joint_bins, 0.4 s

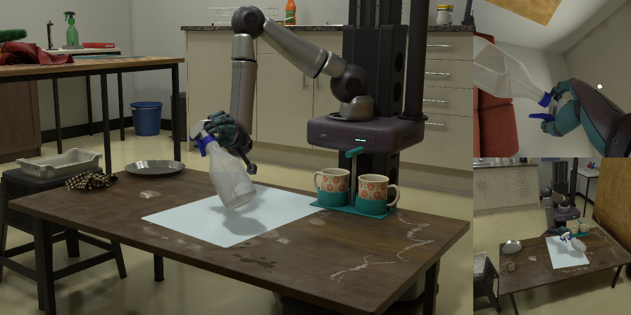R joints 51 59 13 115 116 100 129, 547 -154 641, 99 -15 -4, 13 71 69, 52, tips 14 12 124, 23 82 125, 8 77 125, -10 43 56, -22 42 51. Torso joints 329. Base. Camera 1644 780 916, -78 -59 -22, -60 80 0

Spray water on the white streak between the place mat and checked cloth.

156 139 143 122 119 126 129 98 128 128 128 128 128 128 128 128 128 128 128 128 128 128 128 128 128 128 128
